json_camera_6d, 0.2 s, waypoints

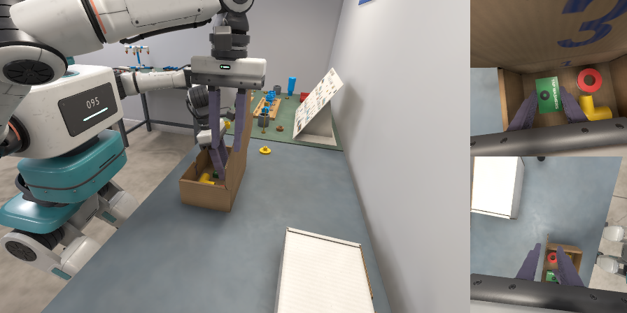R -18 -28 466, -5 89 46, -97 -15 19, 36. L -34 51 749, 25 86 44, -23 50 -84, 49. Base. Camera 1255, 3 -86 -52
{"right": {"position": [-0.018, -0.028, 0.466], "rotation": [-0.236, 0.433, -0.870, -0.971, -0.147, 0.190], "gripper": 0.036}, "left": {"position": [-0.034, 0.051, 0.749], "rotation": [0.938, -0.109, -0.328, -0.234, 0.496, -0.836], "gripper": 0.049}, "base": [0.000, 0.000, 0.000]}

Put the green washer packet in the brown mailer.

{"right": {"position": [-0.018, -0.028, 0.466], "rotation": [-0.236, 0.433, -0.870, -0.971, -0.147, 0.190], "gripper": 0.036}, "left": {"position": [-0.034, 0.051, 0.749], "rotation": [0.938, -0.110, -0.329, -0.235, 0.494, -0.837], "gripper": 0.061}, "base": [0.000, 0.000, 0.000]}
